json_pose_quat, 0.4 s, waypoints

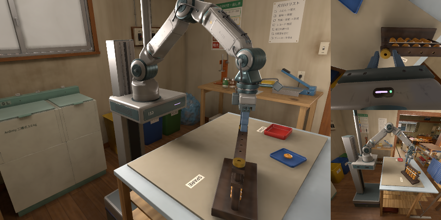R 631 -32 196, 0 -1 -100, 48 -88 0, 39. Base. Camera 901 -669 489, -68 66 -33, 70 71 -4
{"arm": {"position": [0.631, -0.032, 0.196], "rotation": [0.003, 0.969, 0.246, -0.002], "gripper": 0.039}, "base": [0.000, 0.000, 0.000]}

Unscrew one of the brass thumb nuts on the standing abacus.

{"arm": {"position": [0.630, -0.032, 0.196], "rotation": [0.002, 0.814, 0.581, 0.001], "gripper": 0.011}}
